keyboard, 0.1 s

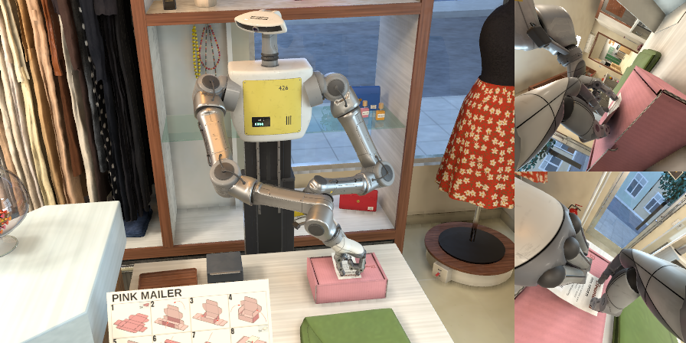R 273 1028 1311, 0 100 0, 100 0 1, 18, tips 15 27 134, 16 76 135, 7 47 80, -11 43 71. L 260 1015 1382, 53 74 -42, -4 51 86, 13, tips 15 -30 135, 17 -69 136, 7 -47 80, -11 -43 72. Base. Camera 1118, -1 45 89, 100 3 0

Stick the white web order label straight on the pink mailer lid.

R> index 0 -1 1 L> x1
